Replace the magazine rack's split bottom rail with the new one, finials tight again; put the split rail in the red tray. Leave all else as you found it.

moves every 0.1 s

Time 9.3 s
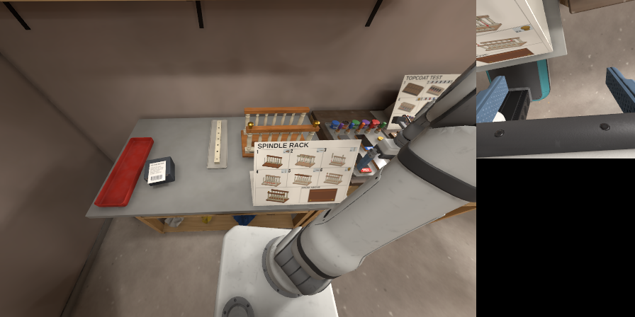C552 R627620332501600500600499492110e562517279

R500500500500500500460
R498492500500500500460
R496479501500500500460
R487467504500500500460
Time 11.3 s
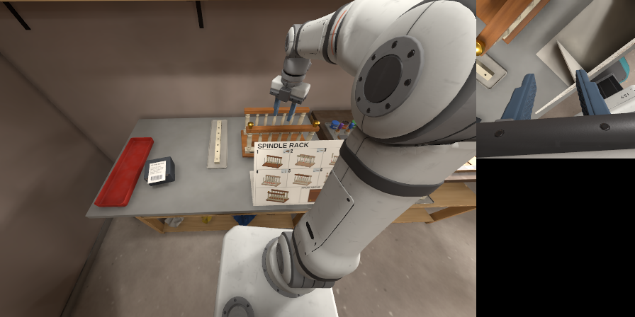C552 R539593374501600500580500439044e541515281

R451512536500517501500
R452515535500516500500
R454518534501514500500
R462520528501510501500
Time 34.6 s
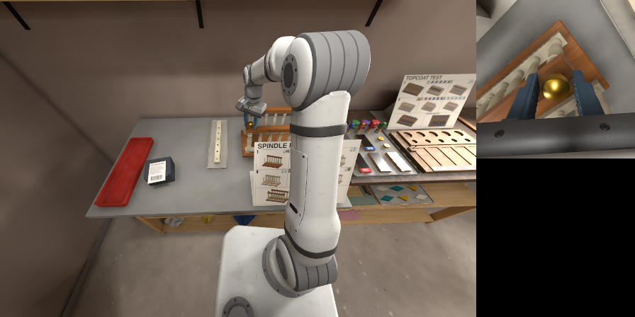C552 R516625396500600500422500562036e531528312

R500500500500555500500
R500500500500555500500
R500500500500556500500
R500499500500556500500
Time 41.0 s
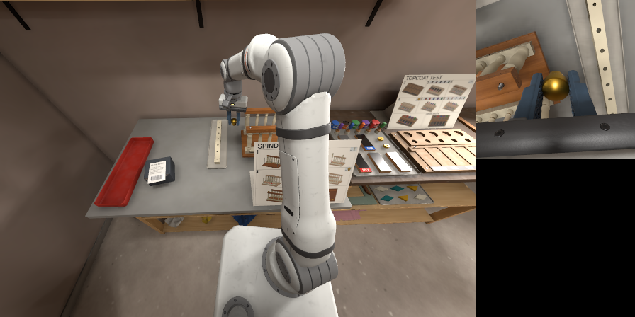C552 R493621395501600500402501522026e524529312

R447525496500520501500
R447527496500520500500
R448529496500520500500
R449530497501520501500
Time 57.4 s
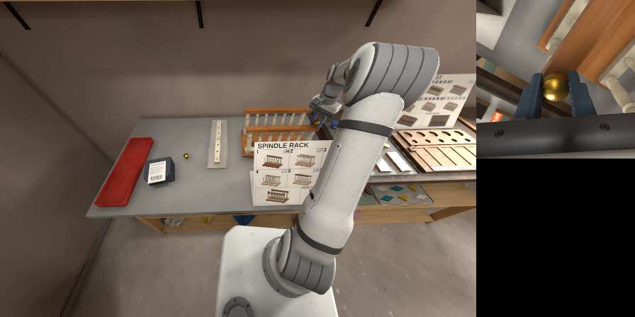C552 R593625398501600500428501570026e562533317

R500500500500468500500
R500500500500489500500
hold
hold
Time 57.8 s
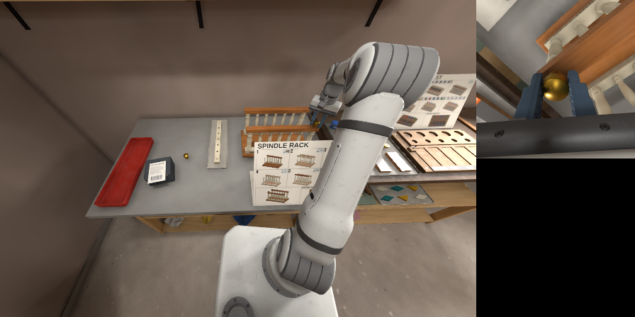C552 R593625398501600500417501555026e562533317

R500500500500523500510
R500500500500546500500
R500500500500555500500
R500500500500555500500
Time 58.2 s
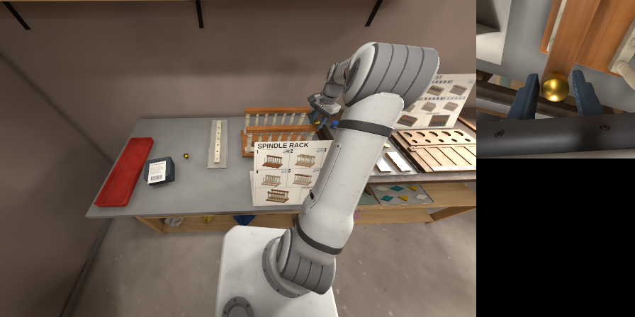C552 R593625398501600500457500590036e562533317

R500500500500555500500
R500499500500556500500
R500499499500556500500
R500500499500555500500
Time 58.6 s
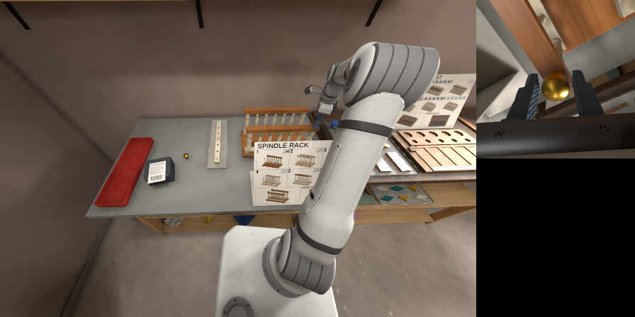C552 R593625398500600500548500588036e562533317

R500500500500555500500
R500500500500555500500
R500500500500556500500
R500499500500556500500
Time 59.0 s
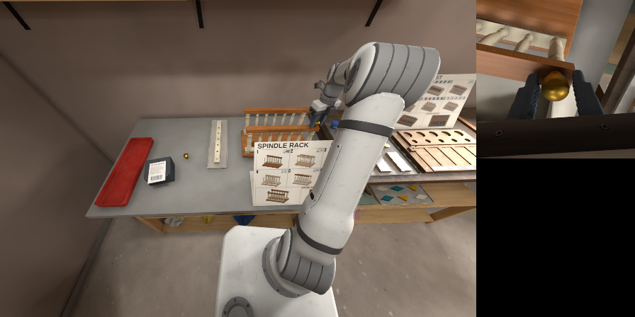C552 R594625398500600500597500523036e562533317

R500500500500555500500
R500500500500555500500
R500500500500555500500
R500499500500555500500
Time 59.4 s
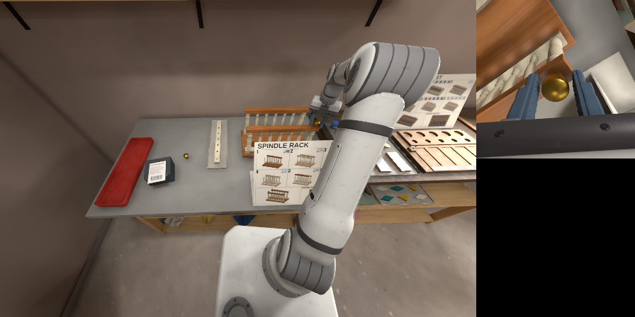C552 R594625398500600500583500444036e562533317

R500500500500556500500
R500500500501556500500
R500500499501555500500
R500499499500555501500
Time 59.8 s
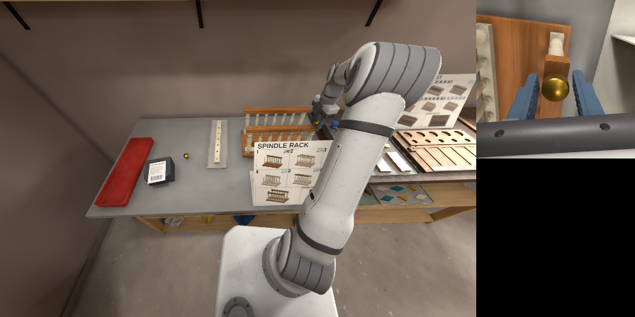C552 R594625398501600501514501401036e562532317

R500499500500555501500
R500500500500555500500
R500500500500556500500
R500500500500556500500
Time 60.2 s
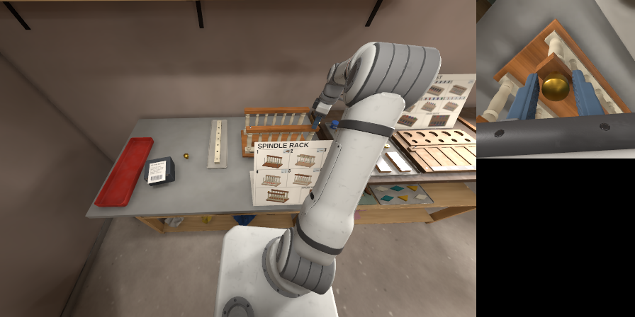C552 R594625398501600501435501424036e562532317

R500500500500555500500
R500500500500555500500
R500499500500555500500
R500500500500548500464
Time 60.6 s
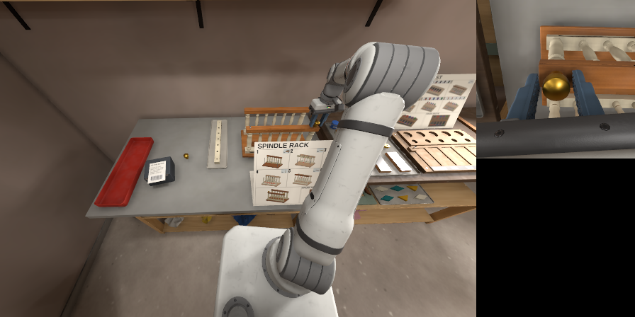C552 R594625398501600500400501495036e562533317

R500500499500509500500
R500500499500468500500
R500499500500448500500
R500499500500444500500
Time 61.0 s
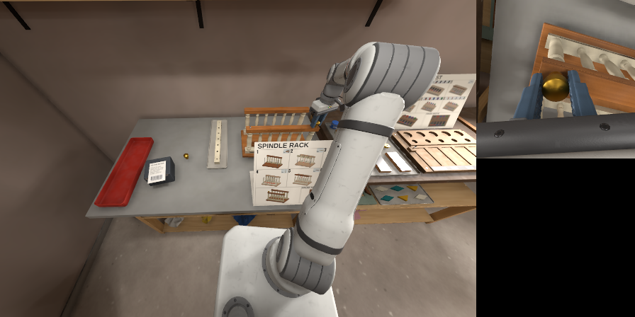C552 R594625398501600500412501452027e562533317

R500499500500445500500
R500499500500445500500
R500499500500444500500
R500499500500444500500
